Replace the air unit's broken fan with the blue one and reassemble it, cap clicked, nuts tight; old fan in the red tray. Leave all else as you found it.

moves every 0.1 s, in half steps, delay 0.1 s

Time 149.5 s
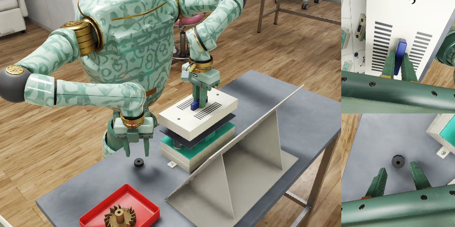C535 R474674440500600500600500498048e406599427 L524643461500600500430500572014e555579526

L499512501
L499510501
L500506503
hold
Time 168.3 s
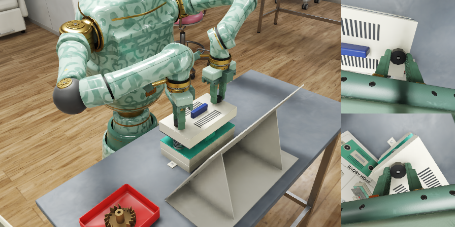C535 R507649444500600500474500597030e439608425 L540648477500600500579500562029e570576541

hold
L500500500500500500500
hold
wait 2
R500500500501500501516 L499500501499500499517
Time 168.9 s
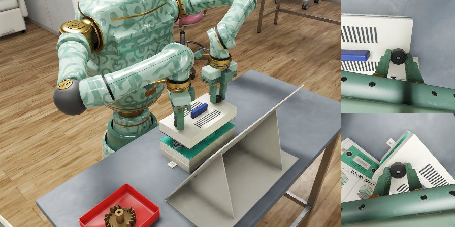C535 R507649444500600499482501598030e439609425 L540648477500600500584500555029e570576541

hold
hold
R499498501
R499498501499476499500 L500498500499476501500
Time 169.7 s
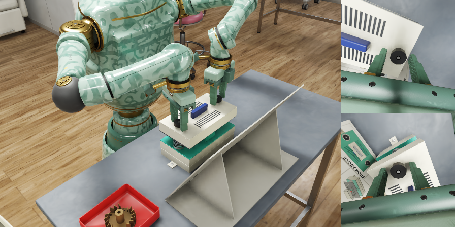C535 R507649444500600500444500583046e439606425 L540648477500600500554500584046e570577541

R499500501499388499500 L501498501499388501500
R499500501500388500500 L500498500499388501500
R499498501500388500500 L499500501500388500500
R500498500499388499500 L499500501500388500500
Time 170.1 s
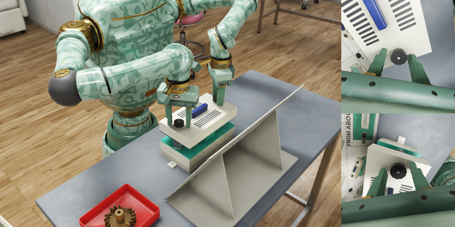C535 R507649444500600500401500517046e438601425 L540648477500600500477500597046e571578541

R499498501499388499500 L500498500499388501500
R499498501499388499500 L500498500499388501500
R499498501500388500500 L500500500500388500500
R500500500500388500500 L499500501500388500500
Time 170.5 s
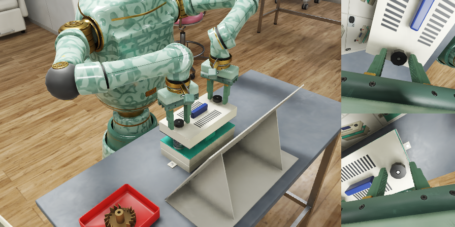C535 R507649444500600500420500440046e438596425 L540648477500600500413500550046e571580541

R500498500499388499500 L499498501500386500500
R499498501499388499500 L500498503500386500500
R499498501500388500500 L500498500499388501500e506518500
R500498500500388500500 L499500501499388501500
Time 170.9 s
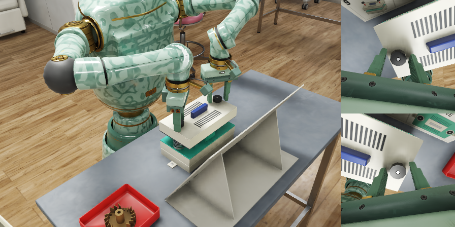C535 R507649444500600500489500401046e437592425 L540648477500600500404500471046e572582541

R501500501499388499500 L499500501500388500500
R500500503499388499500 L499500501500388500500
R499498501499388499500 L497500500500388500500
R499498501500388500500 L500500500500388500500
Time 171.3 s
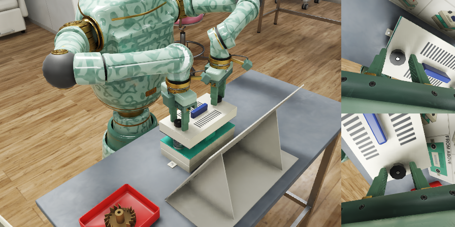C535 R507649444500600500565500424046e438588426 L540648477500600500456500410046e573585541

R499498501500388500500 L500498500500388500500
R500498500500388500500 L499498501499388501500
R500500500499388499500 L499498501499388501500
R499498501499388499500 L499500501500388503500
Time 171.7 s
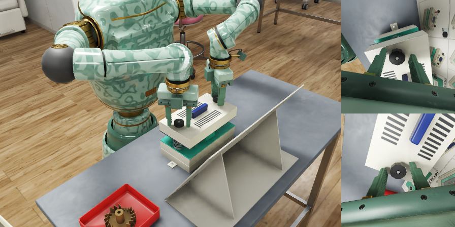C535 R507649444500600500600500495046e438585426 L540648477500600500535500406046e574588541

R499498501499388499500 L500500500501388501500
R500498500499402501500 L500498500500402500500
R499500501499428501500 L499500501500428500500
R499498501500456500460 L500500503500458500460
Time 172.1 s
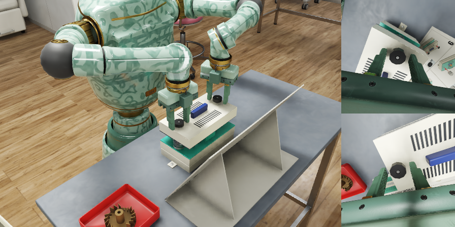C535 R507648444500600500575500566046e438582427 L540648477500600500590500457046e574592541

R499498501500482500460 L500500500500482500460
R500498500500496500469 L499498501500496500460
L500498500500500500490
R500498500500524500500 L500498500500526500490
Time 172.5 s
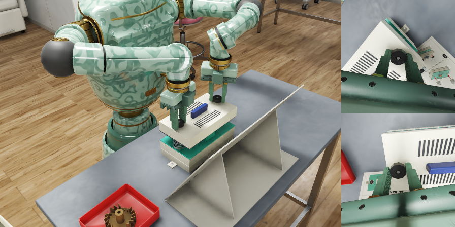C535 R507648444500600500560500580030e438582427 L540648477500600500597500476029e574593541

R500500500500568500500 L500498500499568499490
R500500500500600500500 L500498500499600499500
R500500500500612500500 L501498499500612500500
R500500500500612500500 L501498499499612499500
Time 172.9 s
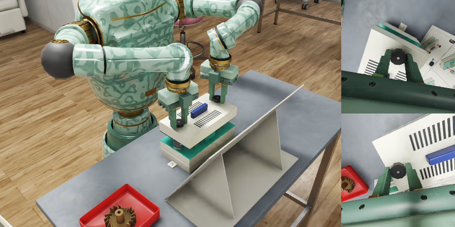C535 R507649444500600500587500549030e438583427 L540648477500600500579500439029e574591541

R500500500501612501500 L501498499499612499500
R500500500503612500500 L501498499499612499500
R500500500500612500500 L501498499499612499500
R500500500501612501500 L501498499499612499500
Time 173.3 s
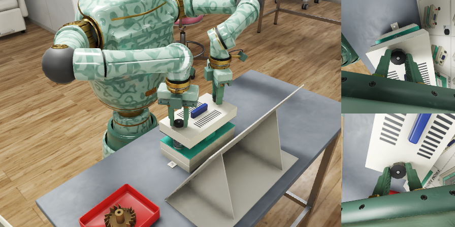C535 R507649444500600500595500470030e438586426 L540648477499600500510501400029e573587541

R500500500501614501500 L501498499499614499500
R500500500501614501500 L503498497499614499500
R500500500503612500500 L503498497499612499500
R500500500503612500500 L503498497499612499500
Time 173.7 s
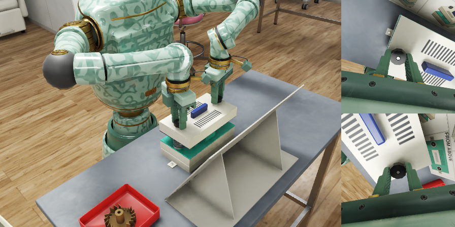C535 R507649444500600499543500410030e438589425 L540648478500600501434500425029e572584541

R500500500503612500500 L502498496499612499500
R500500500503612500500 L502498496497612500500
R500500500503612500500 L500498497497612500500
R500500500503612500500 L500498497497614500500
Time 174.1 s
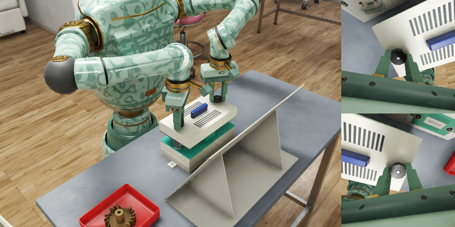C535 R507649444500600499465499406030e438593425 L540649478500600501400500496029e572581541

R500500500501612499500 L500498497497614500500
R500500500501612499500 L500498497497612500500
R500500500501612499500 L500498497497612500500
R500500500501612499500 L500498497499612499500
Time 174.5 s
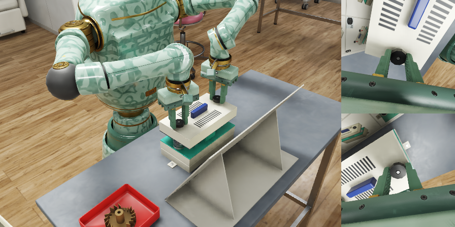C535 R507649444500600500408499461030e438597425 L540649478500600501428499570029e571579541

R500500500501612499500 L500498497499614499500
R500500500501612499500 L499498499497614500500
R500500500500612500500 L499498499499612499500
R500500500500614500500 L499498499499612499500
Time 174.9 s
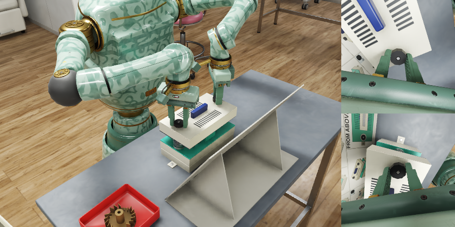C535 R507649444500600500409500541030e438602425 L540649478500600501502499600029e570577541

R500500500500614500500 L500498500499612499500
R500500500503598500500 L500498500499598499500
R500500500501570499500 L500498500499572499500
R500500500500542500500 L500498500500544500500
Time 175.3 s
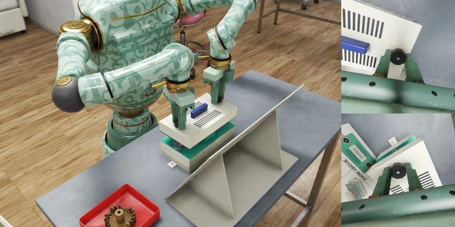C535 R507649444500600500464500593030e439607425 L540649477500600500571500570029e570576541

R500500500500518500500
hold
hold
R500500500500500500516 L500498500500500500517
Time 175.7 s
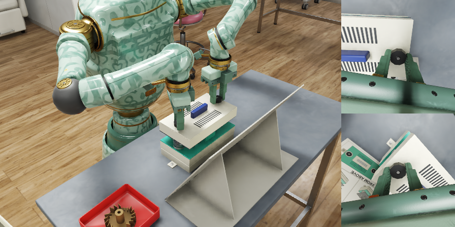C535 R507649444500600499482501598030e439608425 L540649477500600500584500555029e570576541

hold
hold
hold
R499498501500492500500 L499500501500492500500
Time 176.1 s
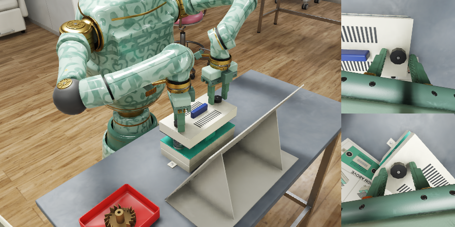C535 R507649444500600499483501598046e439608425 L541649477500600500584500555046e570576541

R499498501500454500500 L499500501500454500500
R499498501500414500500 L499500501499414501500
R500498500500392500500 L499498501499394501500
R500500500500388500500 L499498501500388500500
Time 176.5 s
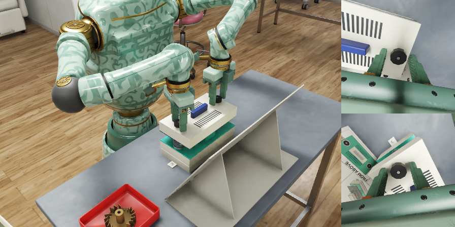C535 R507649444500600500453500588046e439606425 L540649477500600500562500578046e570576541

R500500500499388499500 L500498500500388500500
R499498501499388499500 L500500500500388500500
R500498503499388499500 L500500503499388501500
R500498503499388499500 L499498501499388501500
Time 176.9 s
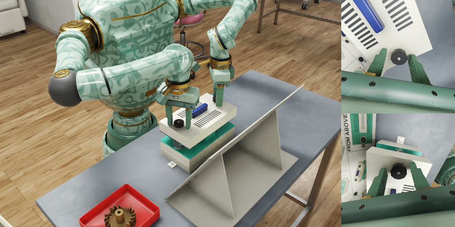C535 R507649444500600500404500527046e438601425 L540649477500600500487500599046e570578541

R500498500500388500500 L500498500500388500500
R500498500500388500500 L500498500500386500500
R499498501499388499500 L499500501500386500500
R499498501499388499500 L499500501499388501500
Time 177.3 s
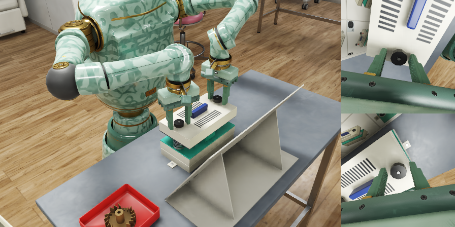C535 R507649444500600500415500448046e438596425 L540649477500600500419500558046e571579541

R499498501499388499500 L499498501499388501500
R499500501500388500500 L499498501500388500500
R499500501500388500500 L500500500500388500500
R500498500499388499500 L499500499500388500500e506520500
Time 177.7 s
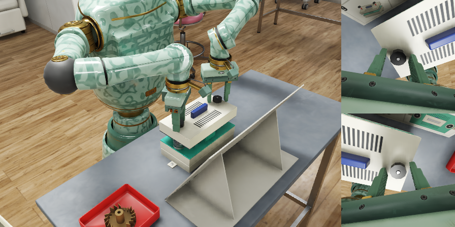C535 R507649444500600500479500402046e438592425 L540649477500600500402500481046e572581541

R500498500499388499500 L499498501500388500500
R500498500499388499500 L499500501500388500500
R499498501500388500500 L500498500499388501500
R499498501500388500500 L500500500499388501500
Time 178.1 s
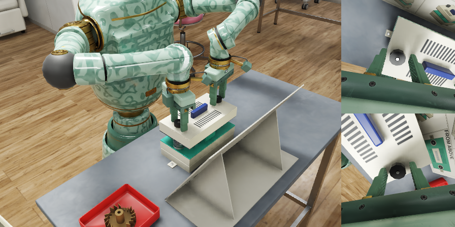C535 R507649444500600500557500418046e437588426 L540649477500600500447500415046e573585541

R501498501500388500500 L499500501500388500500
R499498501499388499500 L499500501500388500500
R499500501499388499500 L499498501500388500500
R499498501499388499500 L499498501500388503500
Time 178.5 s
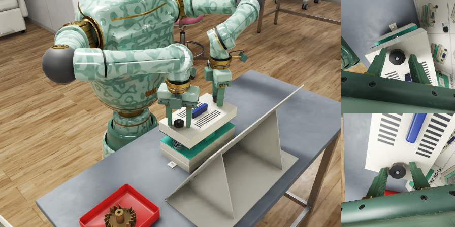C535 R507649444500600500599500485046e438585426 L540649477500600500525500403046e573588541

R500500500499388501500 L500500500499388501500
R500498500499392501500 L501500501500392500500
R499498501500414500500 L499500501500414500500
R499498501500442500460 L499498501500442500460
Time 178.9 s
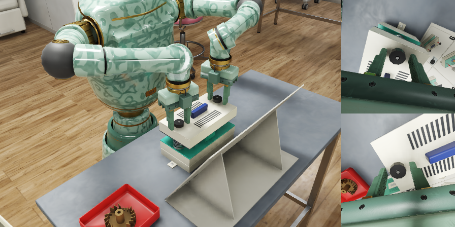C535 R507649444500600500580500560046e438582427 L540649477500600500587500451046e574592541

R497500500500470500460 L499498501500472500460
R500500500500490500469 L500498500500490500468
hold
R500500500500508500500 L500498500500508500500
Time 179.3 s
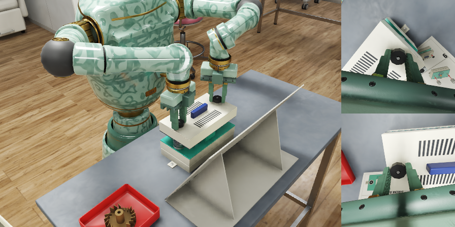C535 R507649444500600500560500580031e438582427 L540648477500600500597500476029e574593541

R500500500500546500500 L500498500500546500500
R500500500500588500500 L500498500500588500500
R500500500500608500500 L500498500500610500500
R500500500500612500500 L501498499500614500500
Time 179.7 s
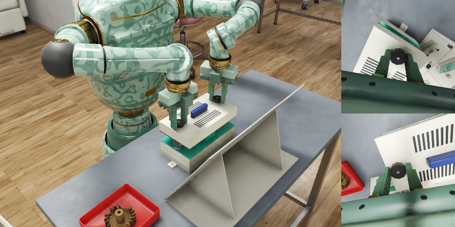C535 R507649444500600500582500557031e438583427 L540649477500600500585500447029e574592541

R500500500500612500500 L501498499500612500500
R500500500501612501500 L501498499499612499500
R500500500503612500500 L501498499499612499500
R500500500503612500500 L501498499499614499500
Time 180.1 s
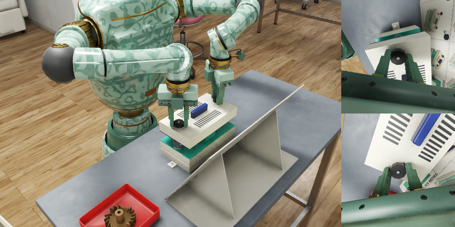C535 R507649444500600500598500480031e438585426 L540649477499600500520500402029e574588541

R500500500501612501500 L501498499499614499500
R500500500501614501500 L501500499499614499500
R500500500501614501500 L503500497499614499500
R500500500501612501500 L503500497497612497500
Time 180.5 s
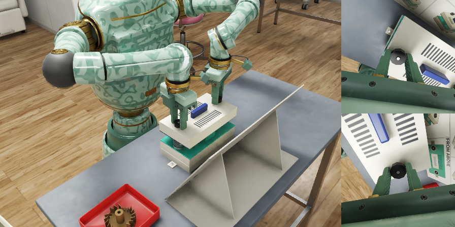C535 R507649444500600500553500415031e438589425 L540649478499600501442500418029e573585541

R500500500503612500500 L503500497497612497500
R500500500503612500500 L502500496499614499500
R500500500503612500500 L500500497499614499500
R500500500503612500500 L500500497499612499500
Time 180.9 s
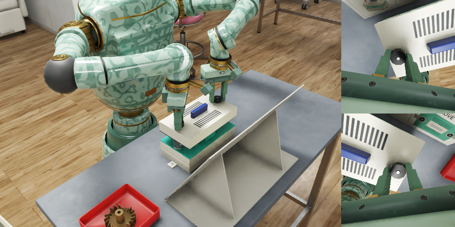C535 R507649444500600499474499403031e438592425 L540649478499600501401499486029e572582541

R500500500503612500500 L500500497499614499500
R500500500501612499500 L500500497497614497500
R500500500501612499500 L500500497497614497500
R500500500501614499500 L500500497497612497500
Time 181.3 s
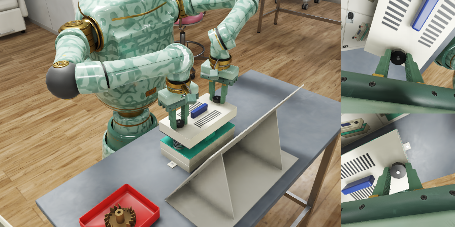C535 R507649444499600499412499452031e438596425 L540649478499600501422499562029e571580541

R500500500501614499500 L500500497499612499500
R500500500501612499500 L500500497499614499500
R500500500501612499500 L499500499497614500500
R500500500501612499500 L499500499497612500500
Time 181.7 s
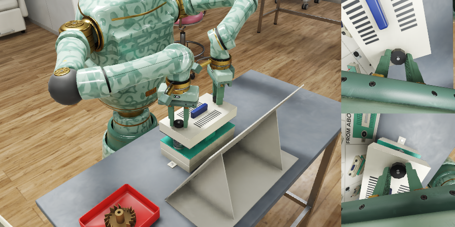C535 R507649444499600500405500532031e438601425 L540649478500600501492499600029e570578541

R500500500501612499500 L500500500497612500500
R500500500500608500500 L500500500497608500500
R500500500500586500500 L500500500499586499500
R500500500500558500500 L500500500500558500500
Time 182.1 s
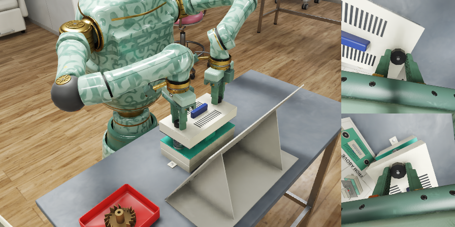C535 R507649444500600500457500590031e439606425 L540649477500600500566500575029e570576541

R500500500500528500500 L500500500500530500500
hold
hold
R500500500500500500515 L500500500500498500517
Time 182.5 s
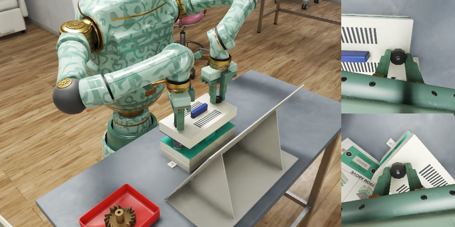C535 R507649444500600499482500598031e439608425 L540649477500600500584500555029e570576541

hold
hold
L499498501
R499498501500492500500 L499498501500494500500
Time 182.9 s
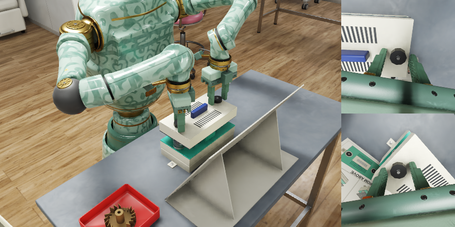C535 R507649444500600499482500598046e439608425 L541649477500600500583500555046e570576541

R499498501500456500500 L499498501499456501500
R500500500500414500500 L499498501499414501500
R499498501500392500500 L499498501500392500500
R499498501500388500500 L500500500500388500500
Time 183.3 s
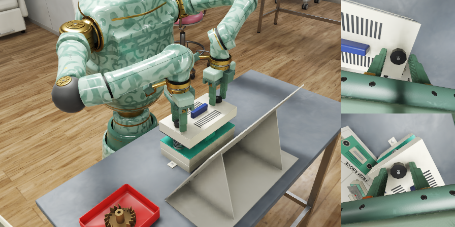C535 R507649444500600500453500588046e439606425 L540649477500600500563500578046e570577541

R499498501499388499500 L500500500499388501500
R501500501499388499500 L500498500499388501500
R500498503500388500500 L499498501500388500500
R499498501500388500500 L499500501500388500500
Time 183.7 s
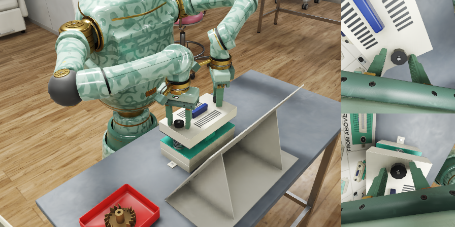C535 R507649444500600500404500526046e438601425 L540649477500600500487500599046e571578541

R499498501499388499500 L499500501499388501500
R500498500499388499500 L500498500499388501500
R500498500500388500500 L500498500500386500500
R499500501500388500500 L500498500500386500500
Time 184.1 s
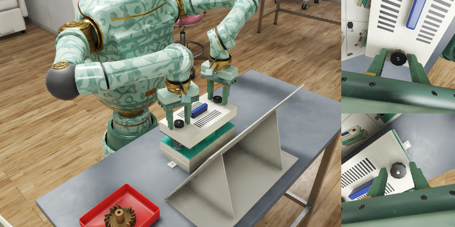C535 R507649444500600500415500448046e438596425 L540649477500600500419500559046e571580541

R499500501499388499500 L499500501499388501500
R499498501499388499500 L500500503499388501500
R499498501500388500500 L500500503500388500500
R500498500500388500500 L497498500500388500500
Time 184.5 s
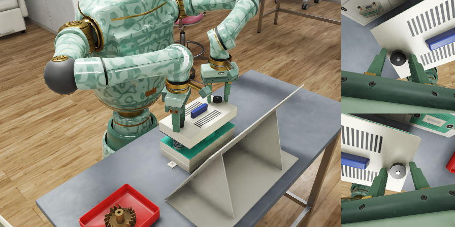C535 R507649444500600500479500402046e438592425 L540649477500600500402500481046e572582541

R500498500499388499500 L497498500500388500500
R499498501499388499500 L500500500499388501500
R499498501500388500500 L500500500499388501500
R499500501500388500500 L499498501501388501500
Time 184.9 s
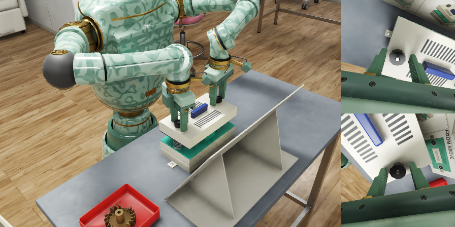C535 R507649444500600500557500418046e438588426 L540649477500600500447500415046e573584541

R500500500499388499500 L499498501501388501500
R500498500499388499500 L499498501500388500500
R499498501500388500500 L500500500500388500500
R499498501500388500500 L500500500500388500500
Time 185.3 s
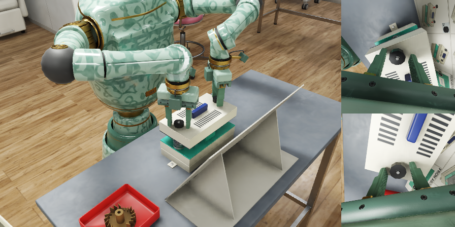C535 R507649444500600500599500485046e438585426 L540649477500600500525500403046e573587541

R499500501500388500500 L500500500500388500500
R500498500499392499500 L499498501499392501500e506524503
R500498500499414499500 L500500503499414501500
R499498501499442501460 L499500501500442500460
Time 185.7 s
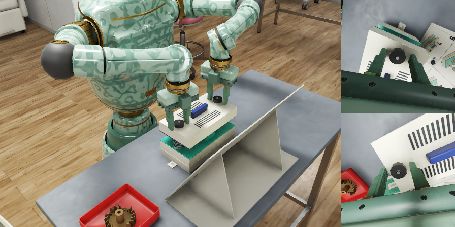C535 R507649444500600500580500561046e438582427 L540649477500600500587500451046e574591541

R499500501499472501460 L499498501500472500460
R500498500500490500465 L499498501500490500465
hold
R500500500500508500500 L500498500500508500500
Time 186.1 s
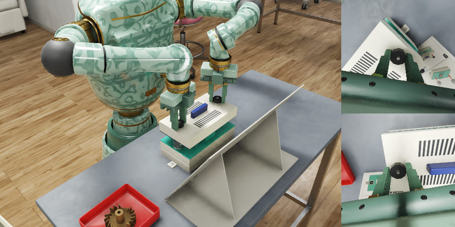C535 R507649444500600500560500580031e438581427 L540649477500600500597500476030e574593541

R500500500500548500500 L500498500500548500500
R500500500500590500500 L500498500500590500500
R500500500500612500500 L500498500501612499500
R500500500500616500500 L501498499500616497500
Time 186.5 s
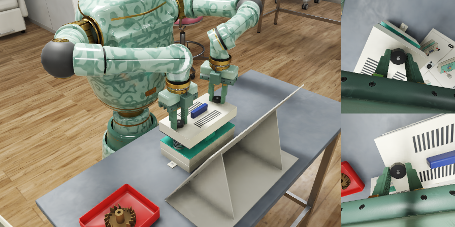C535 R507649444500600500582500557031e438582427 L540649477500600500584500446030e574591541

R500500500500616500500 L503498500499616499500
R500500500501616501500 L503498500499618499500
R500500500503616500500 L501498499499618499500
R500500500501616499500 L503498497499618499500
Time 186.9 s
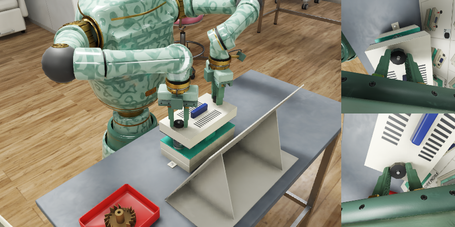C535 R507649444500600500597500476031e438585426 L540649477499600500517500401030e573587541

R500500500500616500500 L503498497499616499500
R500500500501616501500 L503498497499616499500
R500500500501616501500 L503498497499618499500
R500500500501616501500 L503498497497618497500
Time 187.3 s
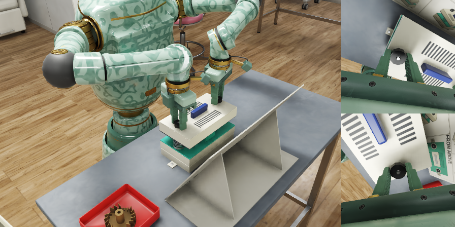C535 R507649444500600500547500412031e438589425 L540649478499600501438500422029e573584541

R500500500503616500500 L502498496497616497500
R500500500503616500500 L502498496499616499500
R500500500503616500500 L502498496499618499500
R500500500503616500500 L500498497499618499500
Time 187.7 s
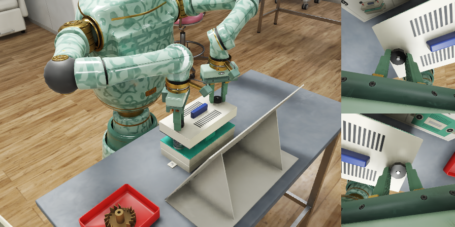C535 R507649444500600499466499406031e438593425 L540649478500600501400500494029e572581541

R500500500501616499500 L500498497499618499500
R500500500501618499500 L500498497499618499500
R500500500501618499500 L500498497499618499500
R500500500501612499500 L500498497499614499500
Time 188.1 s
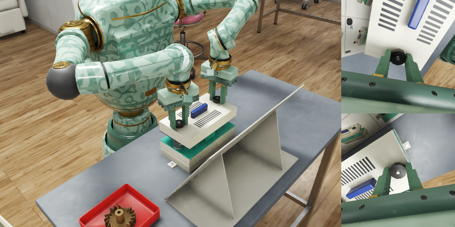C535 R507649444499600499407499463031e438597425 L540649478500600500429499570029e571579541

R500500500501590499500 L500498497499592499500
R500500500501562499500 L500498497499566499500
R501500501500532500500 L499498499499538499500
R501500501500512500500
